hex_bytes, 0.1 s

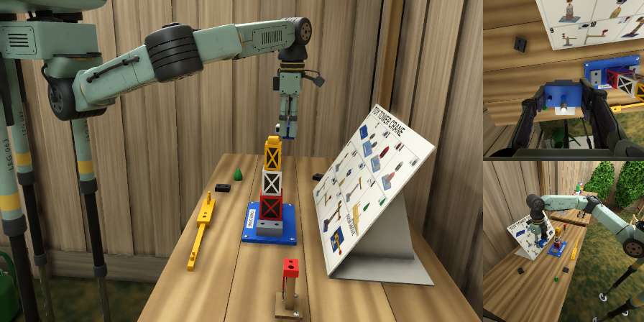R 133 234 1013, 1 100 0, -24 0 -97, 54. Base. Camera 1173, 0 31 95, 100 -1 0

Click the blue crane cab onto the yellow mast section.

7EB91377E80E7F37D39CC800800800
